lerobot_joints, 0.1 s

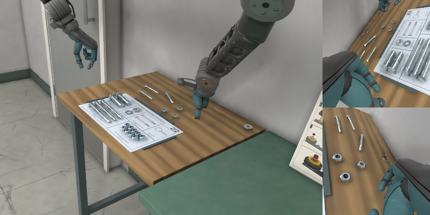R joints 65 42 -125 95 -2 -17 78, 411 -145 37, -1 0 -100, 66 75 0, 23, tips 17 20 106, 17 73 108, 7 43 74, -10 40 66. L joints -11 83 -63 137 -17 -37 69, 182 246 129, -8 5 -100, -84 54 9, 4, tips 15 -33 124, 16 -61 126, 6 -44 74, -10 -40 66. Torso joints 531. Base. Camera -296 -847 568, 55 70 -46, 80 -59 5
{"right_j1.pos": 64.8, "right_j2.pos": 42.2, "right_j3.pos": -125.2, "right_j4.pos": 95.0, "right_j5.pos": -1.8, "right_j6.pos": -17.1, "right_j7.pos": 77.9, "right_grip.pos": 23, "right_thumb_x.pos": 16.8, "right_thumb_y.pos": 20.4, "right_thumb_z.pos": 106.5, "right_index_x.pos": 16.7, "right_index_y.pos": 72.7, "right_index_z.pos": 108.1, "right_middle_x.pos": 6.7, "right_middle_y.pos": 43.2, "right_middle_z.pos": 73.7, "right_ring_x.pos": -9.6, "right_ring_y.pos": 39.9, "right_ring_z.pos": 65.8, "left_j1.pos": -11.1, "left_j2.pos": 83.1, "left_j3.pos": -63.2, "left_j4.pos": 136.9, "left_j5.pos": -17.4, "left_j6.pos": -37.1, "left_j7.pos": 68.9, "left_grip.pos": 5, "left_thumb_x.pos": 15.1, "left_thumb_y.pos": -33.0, "left_thumb_z.pos": 124.2, "left_index_x.pos": 15.7, "left_index_y.pos": -61.0, "left_index_z.pos": 125.5, "left_middle_x.pos": 6.2, "left_middle_y.pos": -43.9, "left_middle_z.pos": 74.1, "left_ring_x.pos": -9.8, "left_ring_y.pos": -39.9, "left_ring_z.pos": 65.7, "t1.pos": 530.6, "forward.pos": 0.0, "left.pos": 0.0, "turn_left.pos": 0.0}

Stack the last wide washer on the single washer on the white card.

{"right_j1.pos": 65.4, "right_j2.pos": 44.6, "right_j3.pos": -124.0, "right_j4.pos": 90.4, "right_j5.pos": 0.4, "right_j6.pos": -13.2, "right_j7.pos": 78.4, "right_grip.pos": 24, "right_thumb_x.pos": 16.8, "right_thumb_y.pos": 20.4, "right_thumb_z.pos": 106.5, "right_index_x.pos": 16.7, "right_index_y.pos": 72.8, "right_index_z.pos": 108.1, "right_middle_x.pos": 6.7, "right_middle_y.pos": 43.2, "right_middle_z.pos": 73.8, "right_ring_x.pos": -9.6, "right_ring_y.pos": 39.9, "right_ring_z.pos": 65.9, "left_j1.pos": -11.0, "left_j2.pos": 83.1, "left_j3.pos": -63.2, "left_j4.pos": 136.9, "left_j5.pos": -17.4, "left_j6.pos": -37.1, "left_j7.pos": 68.8, "left_grip.pos": 5, "left_thumb_x.pos": 15.3, "left_thumb_y.pos": -33.2, "left_thumb_z.pos": 124.3, "left_index_x.pos": 15.6, "left_index_y.pos": -60.2, "left_index_z.pos": 125.5, "left_middle_x.pos": 6.1, "left_middle_y.pos": -44.0, "left_middle_z.pos": 74.1, "left_ring_x.pos": -9.9, "left_ring_y.pos": -40.5, "left_ring_z.pos": 65.1, "t1.pos": 530.6, "forward.pos": 0.0, "left.pos": -0.1, "turn_left.pos": 0.0}
